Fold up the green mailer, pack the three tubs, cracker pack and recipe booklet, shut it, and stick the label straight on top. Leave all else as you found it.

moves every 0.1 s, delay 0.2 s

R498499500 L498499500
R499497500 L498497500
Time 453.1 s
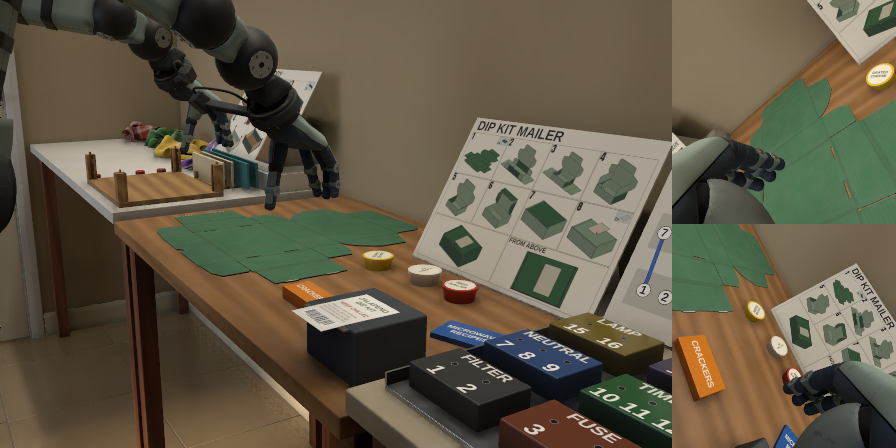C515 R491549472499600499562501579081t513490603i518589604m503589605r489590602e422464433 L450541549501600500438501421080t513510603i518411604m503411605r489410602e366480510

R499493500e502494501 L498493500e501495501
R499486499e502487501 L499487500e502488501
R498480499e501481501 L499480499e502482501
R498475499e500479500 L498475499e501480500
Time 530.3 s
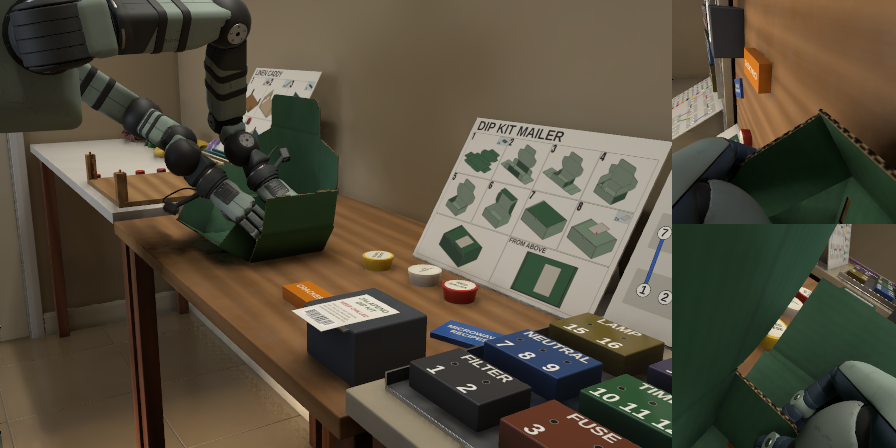C515 R487590580529594520558500419000t513532604i516542605m505541606r489539602e455490565 L468588569551578536442500581040t513488604i518435605m503435605r489437602e397539637

Lr500498500
hold
hold
hold
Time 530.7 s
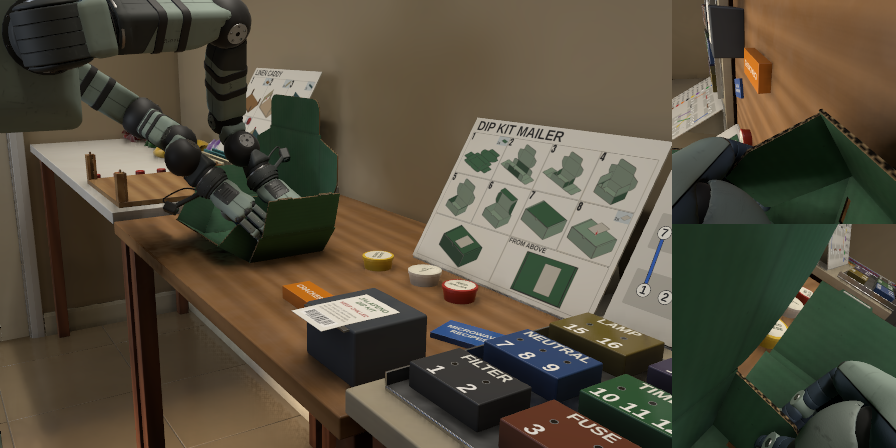C515 R487590580529594520558500419000t513532604i516542605m506541606r488539602e455490565 L468588569551578536442500581045t513490604i518432605m503432605r489432602e397539637

hold
Rt496530484r503492496 L492491494e502496500
L478477485e504495499
L467467481e499504497
L462465485e488519493
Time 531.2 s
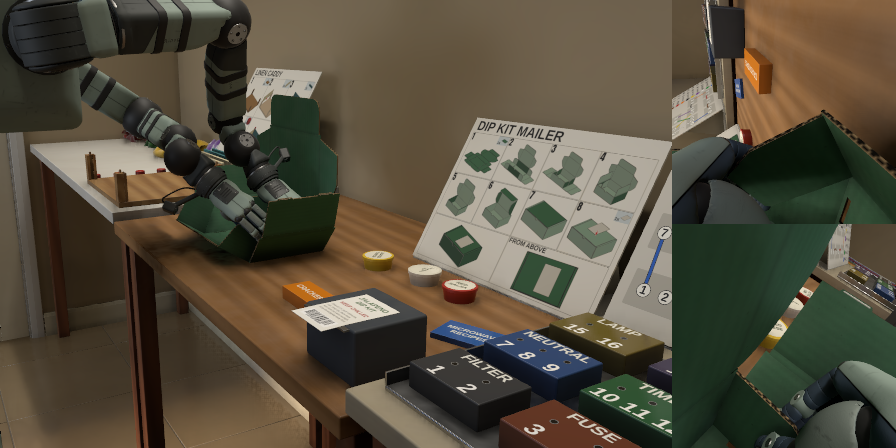C515 R487590580529594520558500419000t513532604i516542605m506541606r488539602e455490565 L466587568551578536442500581045t513490604i518432605m503432605r489432602e397539637

L463474503501500500500e478525502
L465488527e469518521
L469499544500500500500e463505538
Ri500486493r504491495 L471502549500501501500
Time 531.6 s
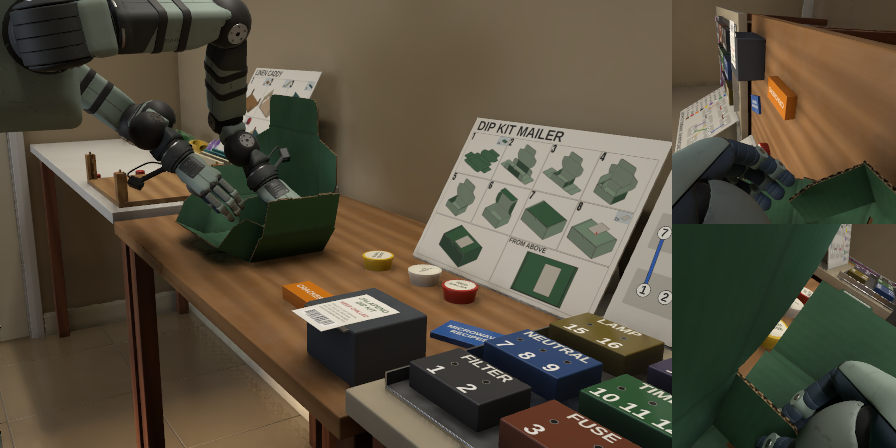C515 R487590580528594520558500419000t512532604i516541605m506541606r488539602e455490565 L452574564551578536442500582045t513490604i518432605m503432605r489431602e393544636

L472501549499501503500
L476498549496500505500
L479496550494500509500
Ri499486494m499489493r502492495 L481494552493500511500
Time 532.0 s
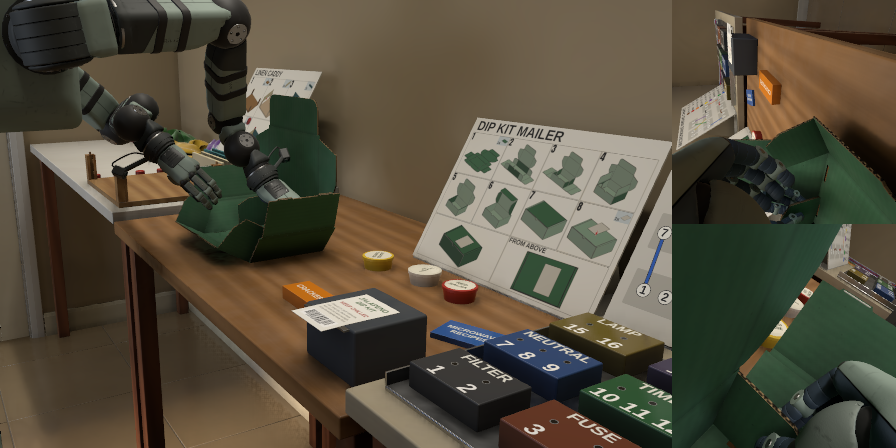C515 R487590580528594520558500419000t513532604i517542605m506541606r489539602e455490565 L439573584550579534443500582045t513490604i518432605m503432605r489431602e377544653

L486494553492499513500e467465534
L492496550491499515500e471470525
Ri498487494m501489493r501493496 L500499545490500516500e480476517
L507501540489500516500e492481510
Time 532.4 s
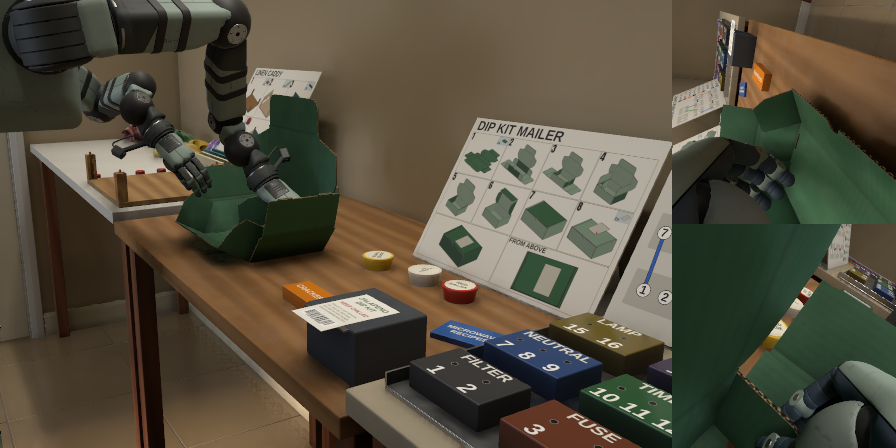C515 R487590580528594520558500419000t513532604i518542605m503541605r490539602e456490565 L431571605538589526443501582045t513490604i518432605m503432605r489431602e362532670

L508501528492500512500
L504500513496500506500
hold
L500500498
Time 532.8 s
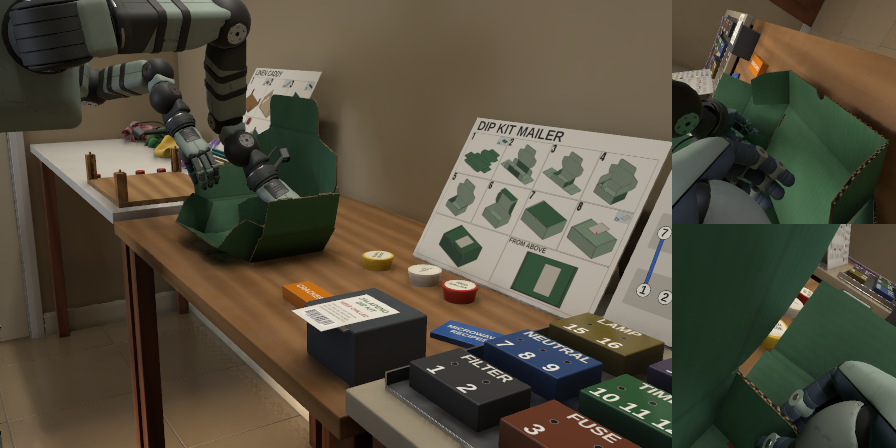C515 R487590580529594520558500419000t513532604i518542605m504540605r489538602e456490565 L432572622519597513443500582045t513490604i518432605m503432605r489431602e357524675

hold
L500504498t500496500i500504500m500504500r500504500
L500512498499499501500t500494500i500505500m500505500r500505500
Rt498531483r502492495 L500519497i500505500m500505500r500505500
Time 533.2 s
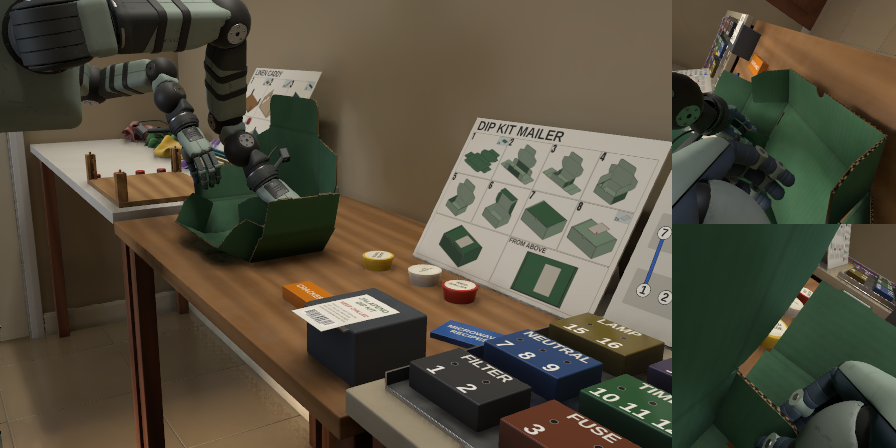C515 R487590580528594520558500419000t513532604i518542605m504540605r489539602e456490565 L432572623517598512443500582045t513490604i518432605m503432605r489432602e357524675

L500520497499499501500t500496500i500505500m500505500r500505500
L500520497i500501500m500501500
L500520498500499501500t501488498i499506499m500503499e500512494
L500516498t500499500i500501500m500501500
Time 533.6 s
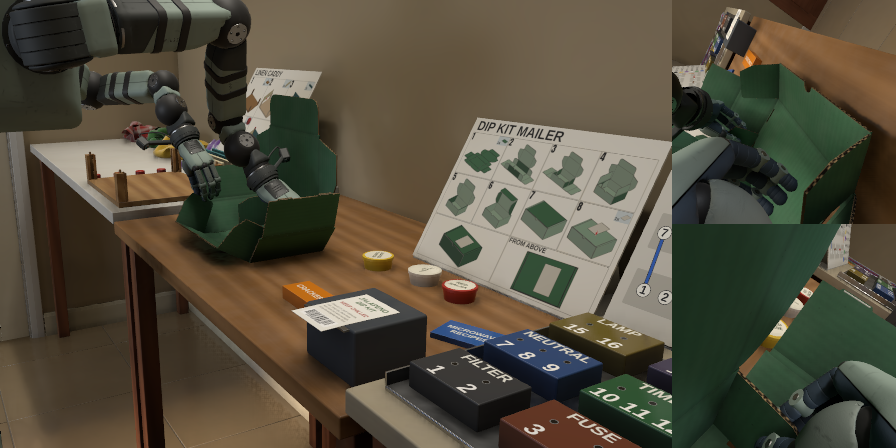C515 R487590580528594520558500419000t513532604i518542605m504540605r488538601e456490565 L432580622515598511442500582033t513484604i518438605m503438605r489438602e357526674

L500508498499500501500t500495499i500503500m500503499
Lt499504501i500499501m500500501
Rr504491495 L500499499500500500500
hold
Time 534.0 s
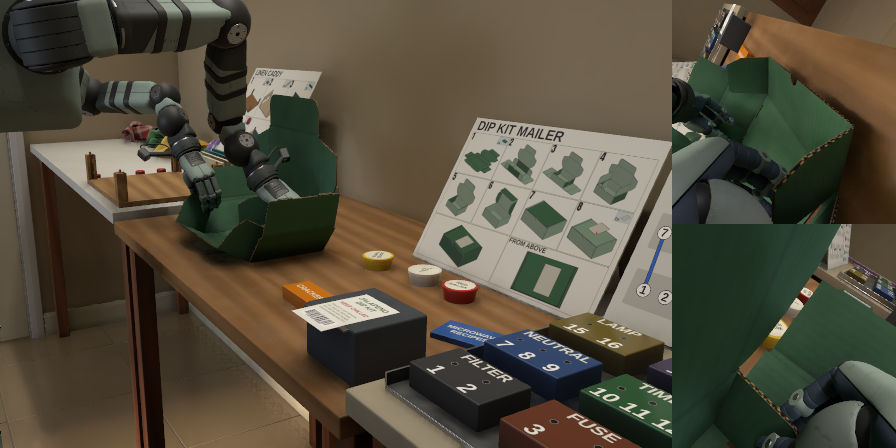C515 R487590580528594520558500419000t513532604i518542605m504540605r488538601e455490565 L432585622514599510442500581026t513479604i518440605m503440605r489439602e356530672

L501499498t500499500i500502500m500502500r500502500
L502499497t500495500i500505500m500506500r500505500
L502499496i500505500r500505500
L502498496i500505500m500506500r500505500
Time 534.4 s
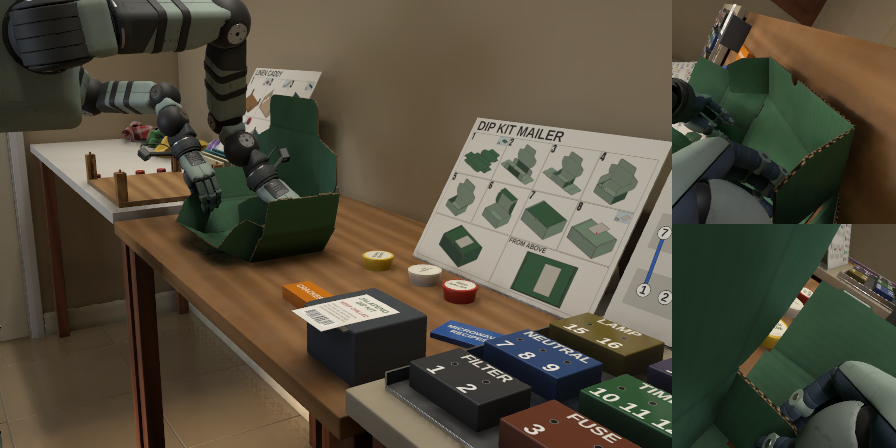C515 R487590580528594520558500419000t513532604i518542605m504540605r489538602e455490565 L432585622514598510442500581027t513481604i518441605m503440606r489440602e356530672

L502498496t500496500i500505500m500506500r500505500
L502499497i500505500m500506500r500505500
Lt500497500i500505500m500506500r500505500
Lt500496500i500505500m500506499r500505500
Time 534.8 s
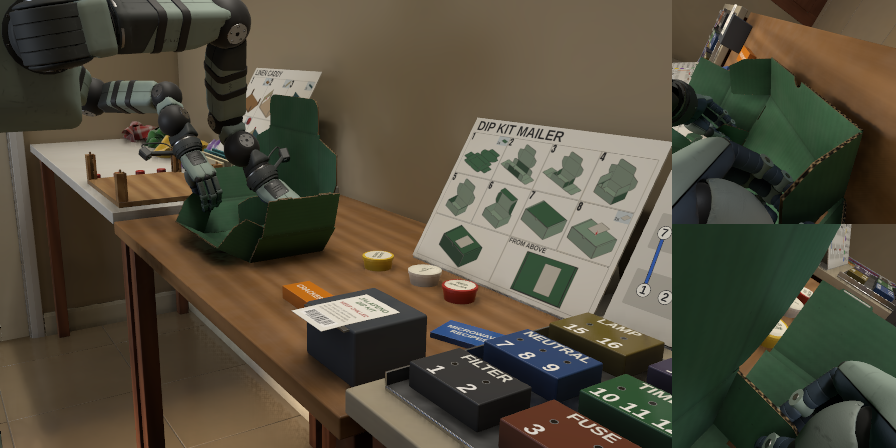C515 R487590580528594520558500419000t513532604i518542605m504540605r489538602e455490565 L433585621514599510442500581015t513475604i518447605m503448606r489446602e358530672

Lt500496500i500505500m500506499r500505500
Lt500496500i500506500m500506500r500505500
Lt500496500i500506500m500504500r500506500
Lt500495500
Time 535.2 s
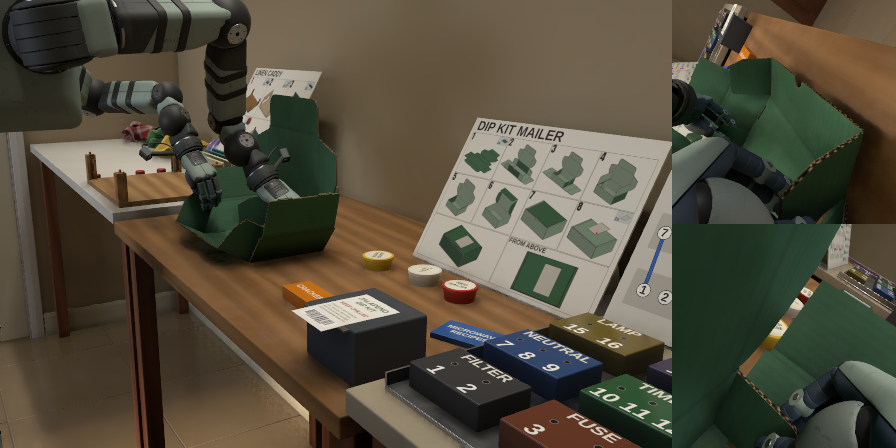C515 R487590580528594520558500419000t513532604i518542605m504540605r489538602e455490565 L433585621514598510442500581005t513471604i518453606m503455605r489452602e358530672

Lt500494498i500504498m500502499r500505500
L500500498t502482493i499510495m500505497r500505500
Lt503472485i498516491m501508495
Lt504471484i498518491m501509495
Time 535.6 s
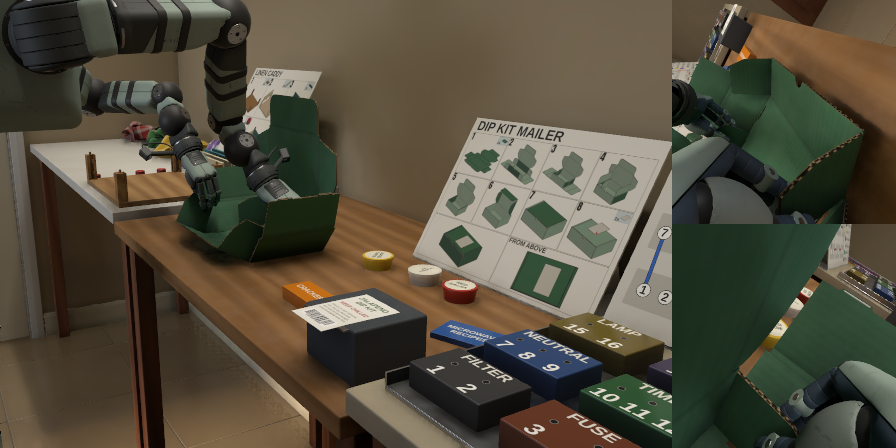C515 R487590580528594520558500419000t513532604i518542605m504540605r489538602e455490565 L433585621514598510442500581000t513469605i518456606m503457605r489458603e358530672

Lt504471484i498518491m501510495r502506497
Lr502507497
hold
L505501500499500502500t503471484r501505497
L515504501498500504500
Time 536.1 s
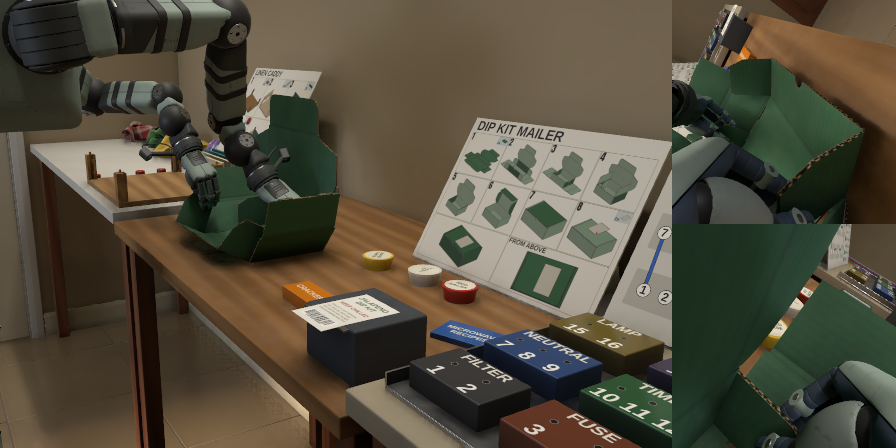C515 R487590580528594520558500419000t513532604i518542605m504540605r489538602e456490565 L434585620514598510442500581000t514468604i518457605m504458605r490461603e358530672

L521508502497499506500
L522513504496499507500
L519516505496500506500i498515492r502506497
L514517504496500505500
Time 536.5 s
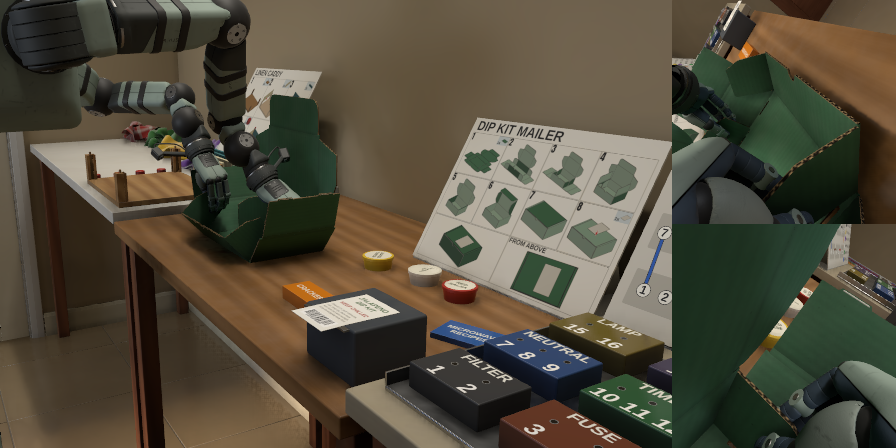C515 R487590581529594520558500419000t513532604i518542605m504540605r489538602e455490565 L439587621508599506442500581000t513468604i518459605m504458605r489460603e364530670

L509515502497500504500e512507491
L506514501499499503500i498513493r501507496
R499503498502501498500 L504511500
R498504497505501493500 L501507499500500500500
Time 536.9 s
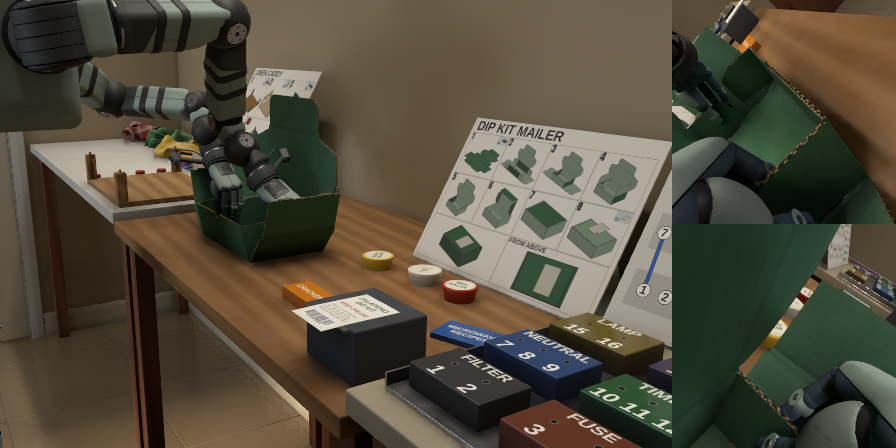C515 R487590580528594520558500419000t513532604i518542605m504540605r489538602e455490565 L445592623501600500442500581000t513468604i518459604m504458606r490459603e371531667

R497504497507500489500
R497504497507500488500 Lm500511493
R498503497508501488500
R498503496508501488500
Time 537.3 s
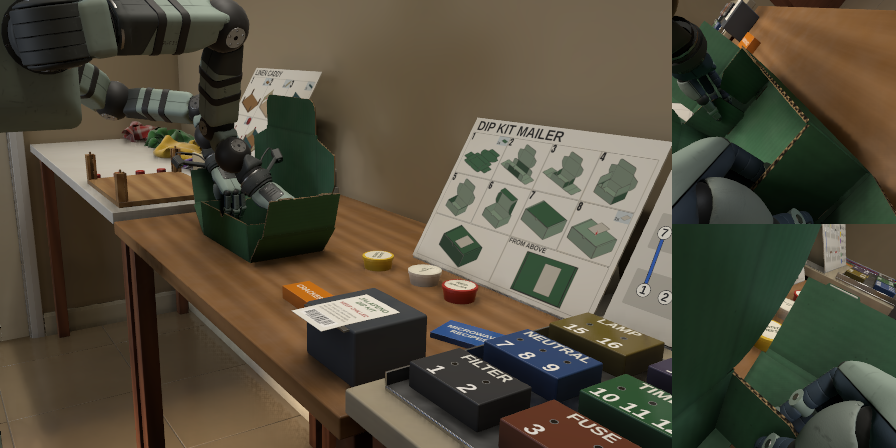C515 R487590580539588527558499419000t513531605i518542605m504540605r489537601e455492566 L445593623500600500442500581000t513468604i517459604m504457606r489461602e372532666

R498504496508500488500e486514514
R498504496508500488500e483516515
R498504497508501487500t499532482m500492495
R498504497508501488500
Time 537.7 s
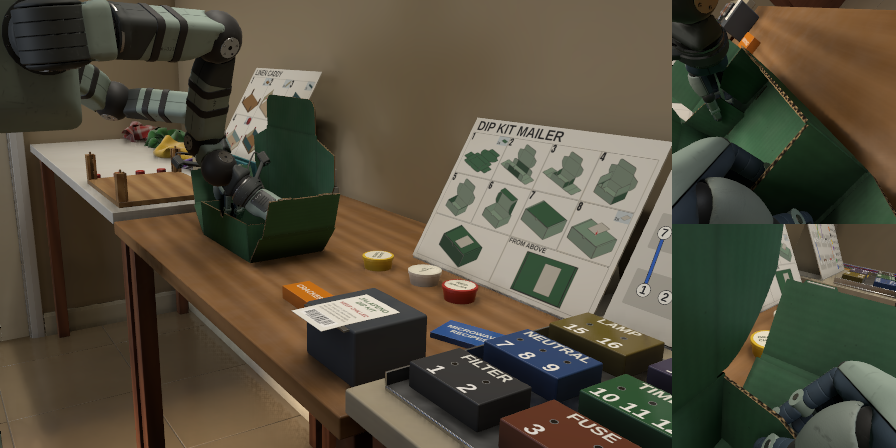C515 R487590580553576536558498419000t513531605i518541605m504539604r490536600e451497570 L445594623500600500442500581000t513468604i517459604m501458606r489461602e372532666

R498504497507501491500
R499504498504501495500 L500502498
Rt499533482m501493496r502495497
Lm503512493
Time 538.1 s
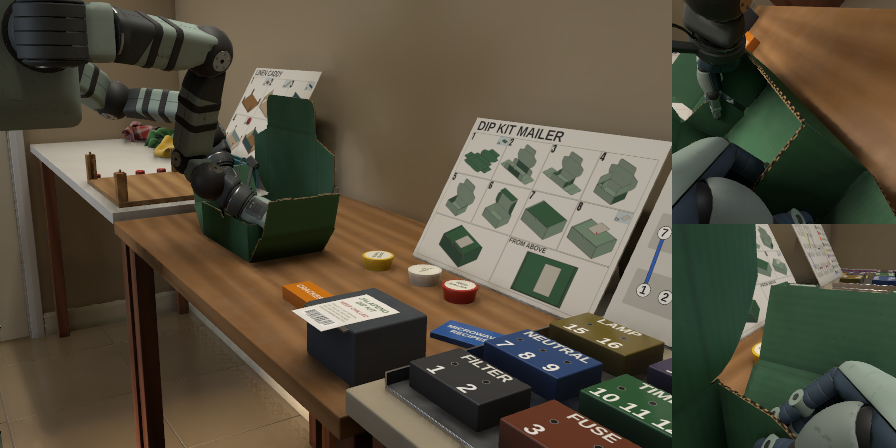C515 R486590580563566542558496418000t513530605i518541605m504539604r490535600e446503574 L445594623500600500442500581000t513468604i517459604m501458606r489461602e373531666

Lt503472486i499513494
Rm502494497r501498498 Lt501486495i499506498m502506497r501502499
Lt500501500i501500500m499500500r500499500
Rr500499499 Li501500500m499500500
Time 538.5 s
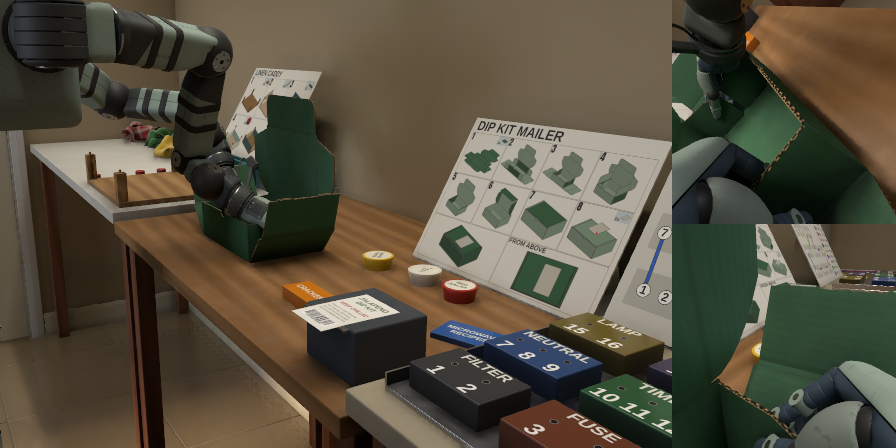C515 R486590580563566541557496418000t512530605i518541605m502539604r491536600e446503574 L445594623500600500442500581000t513468604i517458605m503457606r489461602e373531666

Rt500533482m501493496r499500499 Li501499500m499499500r500499500
R499503498 Lt500500499r500499500
Lt500500499i500498499m499498499r500498500
Lt500504500i500492500m498493500r500495500
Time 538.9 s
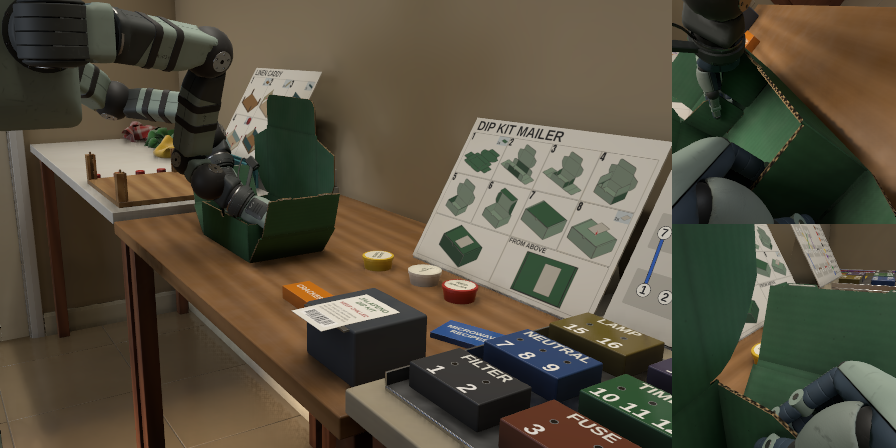C515 R486590580563566541557496418000t512531604i518542605m504540605r490538600e446503574 L446594623500600500442500581001t513470604i518457605m502456606r489459602e372532666

Lt500509500i499489500m500489499r500489500
Lt500508501i500491501r500486500
Lt500507501m502495500r501492499
Lt500505501i500498500r500495500
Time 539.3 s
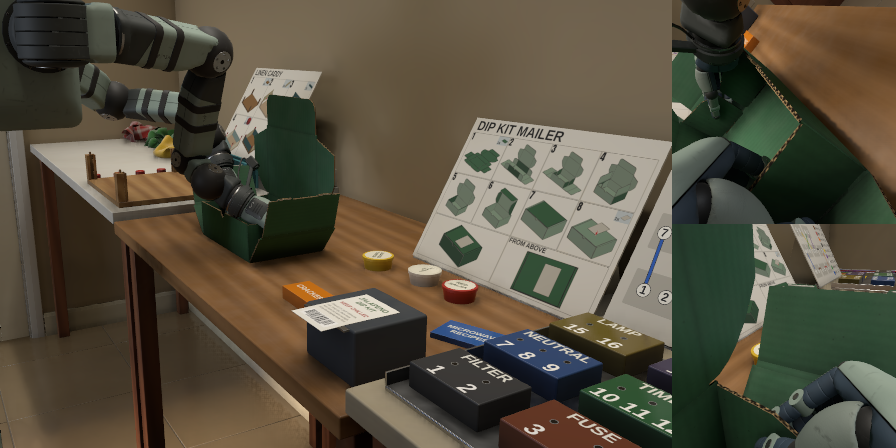C515 R486590580563566541557496418000t512531604i519542605m504540605r490539600e446503574 L445594623500600500442500581012t513474603i518449605m501448605r489452602e372532666

Lt500505501i500499500
Rt501533482i498486493m501491495r501498499 Lm501500500
Lt500505501
L499488500
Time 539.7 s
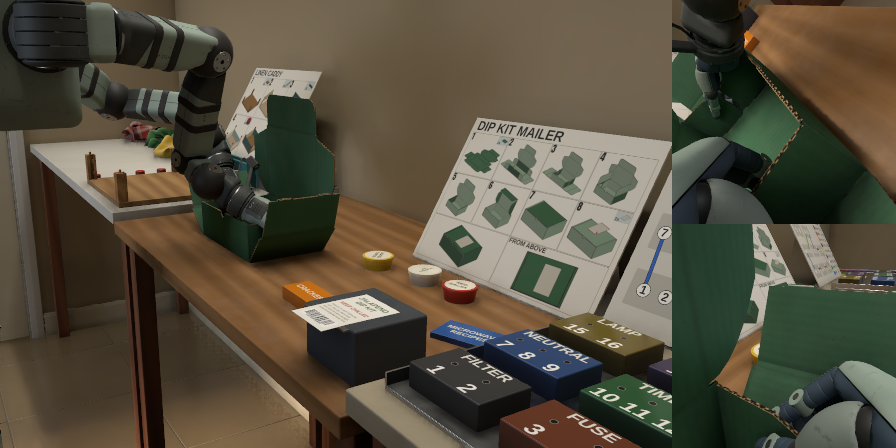C515 R486590580563566541557496418000t512531604i518542605m504540605r490539600e446503574 L445594623500600500442500581019t513478604i518446605m503445606r489445602e372532666

Rr500499500 L499471499
L501458499500500500500t500499500e505485507
L500455498t500496500e506485506
L500467499t500495499
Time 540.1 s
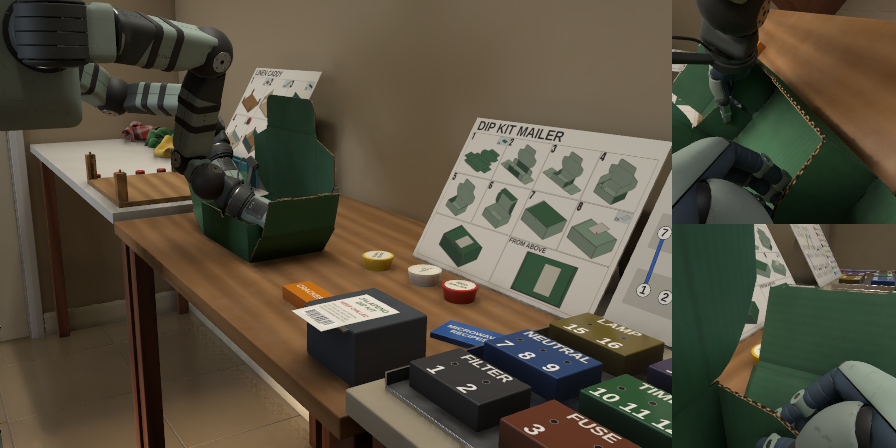C515 R486590580563565541557496418000t512532604i516542605m502540605r490539600e446503574 L445587623500600500442500581023t513482605i518446605m503445605r489445602e372529667

L500484499
hold
Lt500499500
L500499499t500501500i500498500m500499500r500499500
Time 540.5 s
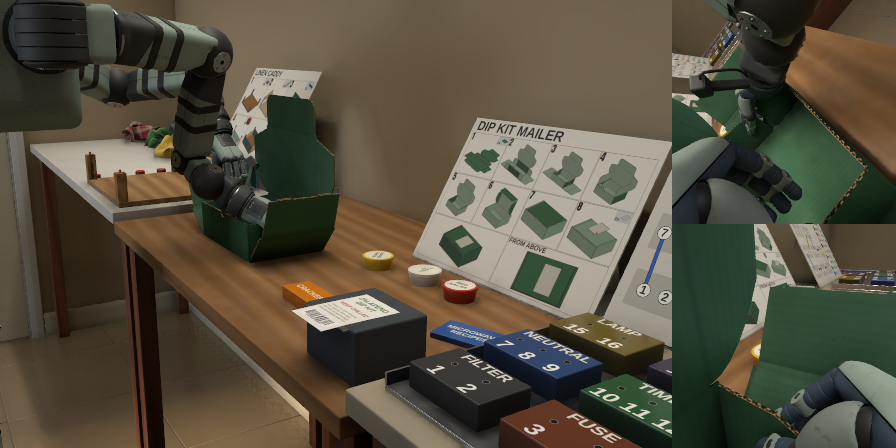C515 R487590580564565541557496418000t511532604i516542605m502541605r490540600e446503574 L445576623500600500442500581018t513477604i518446605m503445605r489445602e373525669

L500488506498499499500t500504500i500495500m500495500r500495500
L500472518495498497500t500508500i500492500m500492500r500492500e488480513
L499462527494498495500i500493500e482476516
L496460532493498494500r500495500e479481514
L490471535494498496500
